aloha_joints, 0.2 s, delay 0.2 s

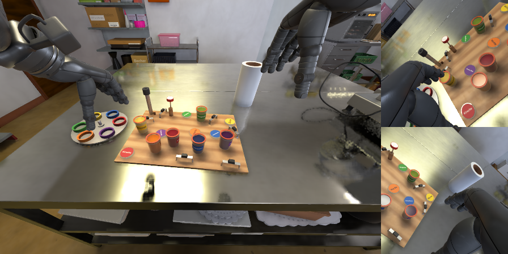R joints 145 44 -81 105 -80 103 -117, 423 -166 327, 0 0 -100, 100 0 0, 96, tips 15 -12 123, 21 106 124, 4 106 125, -13 107 122, -28 104 102. L joints 146 57 -101 114 99 -78 44, 457 208 226, -1 0 -100, -97 26 1, 96, tips 15 12 123, 21 -106 124, 4 -106 125, -13 -107 122, -28 -104 102. Torso joints 176. Base. Head 0 30. Camera 174 3 416, 76 0 -65, 0 -100 0
[2.547, 0.998, -1.757, 1.997, 1.729, -1.368, 0.766, 1.00, 0.015, 0.012, 0.123, 0.021, -0.106, 0.124, 0.004, -0.106, 0.125, -0.013, -0.107, 0.122, -0.028, -0.104, 0.102, 2.528, 0.765, -1.409, 1.831, -1.403, 1.793, -2.049, 1.00, 0.015, -0.012, 0.123, 0.021, 0.106, 0.124, 0.004, 0.106, 0.125, -0.013, 0.107, 0.122, -0.028, 0.104, 0.102, 0.176, 0.000, 0.000, 0.000, 0.000, 0.529]

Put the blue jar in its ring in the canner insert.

[2.551, 0.994, -1.755, 2.002, 1.730, -1.371, 0.773, 1.00, 0.015, 0.012, 0.123, 0.021, -0.106, 0.124, 0.004, -0.106, 0.125, -0.013, -0.107, 0.122, -0.028, -0.104, 0.102, 2.531, 0.774, -1.407, 1.837, -1.401, 1.794, -2.049, 1.00, 0.015, -0.012, 0.123, 0.021, 0.106, 0.124, 0.004, 0.106, 0.125, -0.013, 0.107, 0.122, -0.028, 0.104, 0.102, 0.176, 0.037, 0.035, -0.001, 0.001, 0.528]
